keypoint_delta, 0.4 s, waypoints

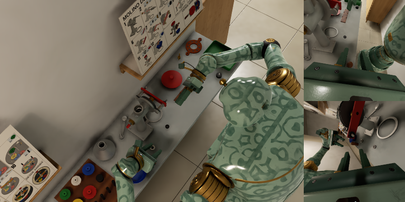R 27 1373 728, -61 35 -71, -19 81 56, 30. L -81 1381 518, 50 61 62, 78 0 -63, 37. Base. Camera 2315, -6 88 47, 100 7 0

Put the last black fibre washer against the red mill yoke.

R506485472512556513494524536 L500500500 B500500500
